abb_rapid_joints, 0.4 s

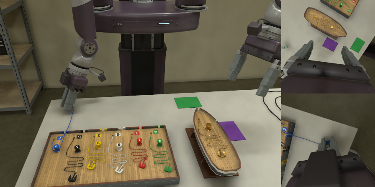R joints 2 12 88 76 63 -25 -7, 356 -284 23, 25 -39 -89, -85 -52 -1, 18. L joints 19 33 23 89 38 37 62, 501 256 182, 19 -33 -93, -92 -38 -5, 94. Torso joints 821. Camera 1048 -43 493, -85 2 -52, 3 100 0
T_ROB_R: MoveAbsJ [2.2,11.8,87.5,76.3,62.7,-25.1,-7.1], vmax, fine, tool0;
T_ROB_R: g_MoveTo 17.7;
T_ROB_L: MoveAbsJ [19.4,32.7,22.6,89.3,37.6,37.5,61.6], vmax, fine, tool0;
T_ROB_L: g_MoveTo 94.0;
Set_torso [820.8];

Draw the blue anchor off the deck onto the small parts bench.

T_ROB_R: MoveAbsJ [2.2,11.8,87.9,76.6,61.7,-25.4,-6.0], vmax, fine, tool0;
T_ROB_R: g_MoveTo 11.8;
T_ROB_L: MoveAbsJ [19.4,32.7,22.6,89.3,37.7,37.4,61.5], vmax, fine, tool0;
